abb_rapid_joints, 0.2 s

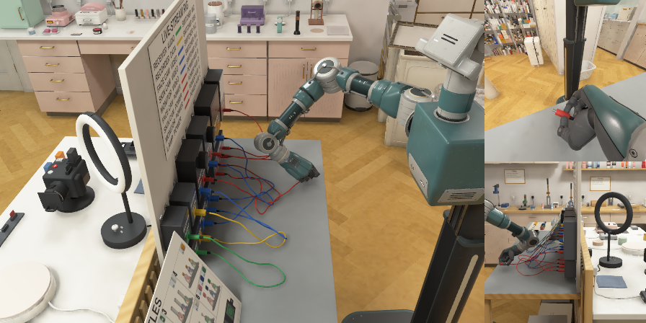R joints 90 58 -124 91 -59 96 85, 324 -329 28, -44 -40 -81, -67 74 0, 0, tips 18 35 106, 18 57 108, 7 45 63, -10 43 56, -22 42 51. Torso joints 731. Base. Camera 577 899 972, 0 -81 -58, -100 3 -3
MoveAbsJ [89.9,58.0,-124.4,90.9,-59.3,95.6,84.8], vmax, fine, tool0;
g_MoveTo 0.4;
Set_thumb [18.1,35.3,106.1];
Set_index [18.4,56.7,108.2];
Set_middle [6.6,44.6,63.1];
Set_ring [-10.1,42.8,56.1];
Set_little [-22.0,41.9,50.9];
Set_torso [731.0];
Set_base [0.0,0.0,0.0];

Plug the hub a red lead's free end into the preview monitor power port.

MoveAbsJ [91.3,59.1,-124.3,92.1,-59.5,97.1,85.0], vmax, fine, tool0;
g_MoveTo 0.0;
Set_thumb [19.1,47.5,99.1];
Set_index [21.6,43.7,100.2];
Set_middle [6.6,44.7,63.0];
Set_ring [-10.2,43.3,55.7];
Set_little [-21.3,41.3,50.8];
Set_base [0.1,0.1,0.0];
